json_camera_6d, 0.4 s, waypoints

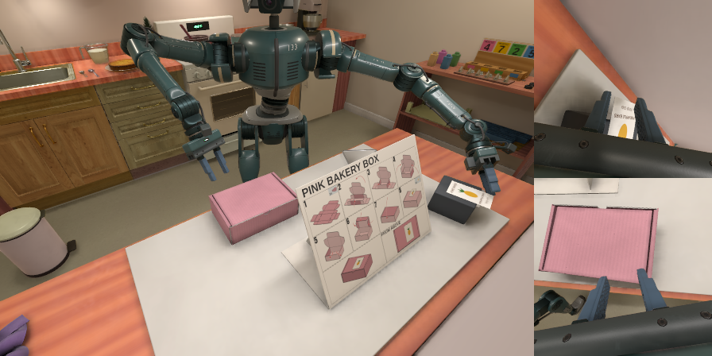R -146 -15 779, 40 87 27, -65 48 -59, 40. L 691 37 786, 1 94 -35, -43 -31 -85, 34. Base. Camera 1426, -1 -79 -61
{"right": {"position": [-0.146, -0.015, 0.779], "rotation": [0.646, -0.061, -0.761, -0.649, 0.481, -0.589], "gripper": 0.040}, "left": {"position": [0.691, 0.037, 0.786], "rotation": [0.901, -0.160, -0.404, -0.434, -0.309, -0.846], "gripper": 0.034}, "base": [0.000, 0.000, 0.000]}

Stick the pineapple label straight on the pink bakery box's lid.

{"right": {"position": [-0.147, -0.015, 0.780], "rotation": [0.645, -0.063, -0.761, -0.649, 0.481, -0.590], "gripper": 0.040}, "left": {"position": [0.686, 0.044, 0.784], "rotation": [0.898, -0.163, -0.408, -0.439, -0.309, -0.844], "gripper": 0.034}, "base": [0.000, 0.000, 0.000]}
